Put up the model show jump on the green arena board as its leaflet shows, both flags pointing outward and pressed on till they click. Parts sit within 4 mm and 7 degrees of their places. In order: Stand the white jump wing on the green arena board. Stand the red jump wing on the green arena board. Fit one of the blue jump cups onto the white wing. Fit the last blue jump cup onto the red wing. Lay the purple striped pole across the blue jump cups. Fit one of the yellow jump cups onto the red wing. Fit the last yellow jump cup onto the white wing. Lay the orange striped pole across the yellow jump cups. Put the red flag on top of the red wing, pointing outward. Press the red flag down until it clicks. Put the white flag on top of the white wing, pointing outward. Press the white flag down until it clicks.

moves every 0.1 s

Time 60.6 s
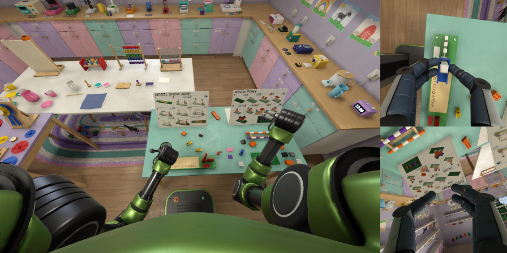C559 R607641353501568573404479521029t500476645i512523646m488523647e559657259 L454698313471596495493503600017t500518645i512483646m488483646e431656223 E498558

L500521499501500500500
L500525499
L500527498501501501500
L500525499
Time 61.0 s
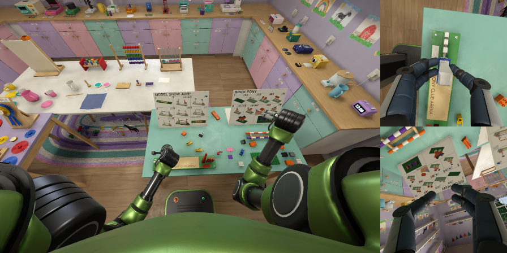C559 R607641353501568573404479521029t500476645i512523646m488523647e559657259 L455707313470595496494502600017t500518645i512483646m488483646e430655222 E498558

L500521499
L500515499
L500509499
hold
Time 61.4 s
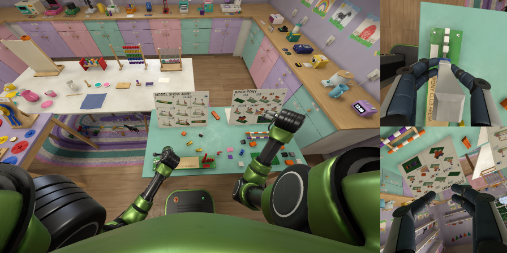C559 R607641353501568573404479521029t500476645i512523646m488523647e559657259 L455712313470595496494502600017t500518645i512483646m488483646e430655222 E498558

L500501499
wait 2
R498506497497500501500t500496500i500503500m500503500 Lt500496499i500504499m500504499
R497515495492499502500 Lt500501500i500501500m500501500
R495529491484497504500m500503500 Lt500501500i500498500m500498500
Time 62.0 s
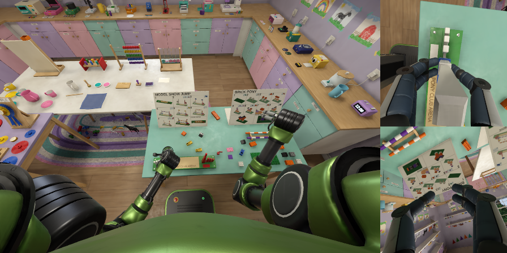C559 R607643352500570571405479521034t500474645i512525646m488525647e559657259 L455712313470595496494502600019t500519645i512483646m488483646e430655222 E498558

R493542488476496506500 L500499499t500502500i500497500m500497500
R490553485470496507500 L502495499t500503500i500496500m500496500
R489559483466495508500 L505490500t500507500i500493500m500493500
R488563482465495508500 L511481501
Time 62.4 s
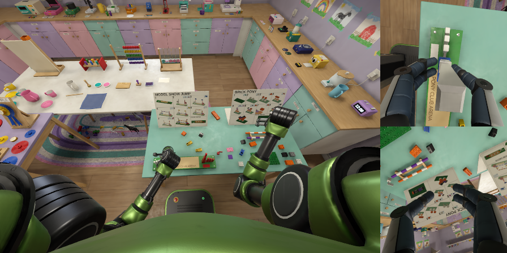C559 R604661347491589544405479524036t500473645i512526646m488526647e560656263 L455711313470595496494502600027t500523646i512478646m488478646e430655222 E498558

R488564482464495509500 L515473502i500495500
R488565482464495509500 L518468504501497498500t500502500m500498500
R489566482464494509500 L518466508502492494500
R489566482464494509500 L512469516503484488500
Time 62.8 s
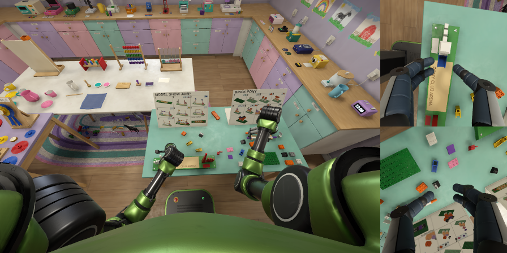C559 R599685340478598502406479527036t500473645i512526646m488526647e562654269 L461701314473596497491501600036t500527646i512474646m488474646e431656227 E498558

R489566483465495508500 L504471523505476483500
R488565484466495508500 L493473531506469478500
R489562485470495507500 L485472536508464474500
R491553487476496505500 L477470540510462472500
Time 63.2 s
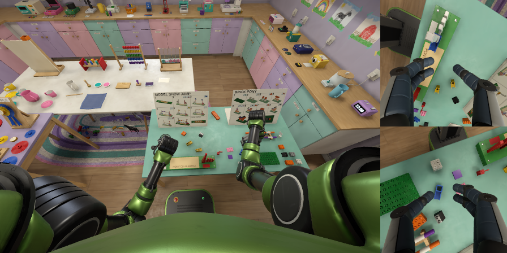C559 R595708334470587461406481529036t500473645i512526646m488526647e564650280 L461691324498600498458501591036t500527646i512474647m488474646e437657232 E498558

R493543489484498503500 L470466541512461473500
R496529493491499502500 L463463541513461474500
R498518496 L458459540514461475500
R499508498 L452458536514463476500
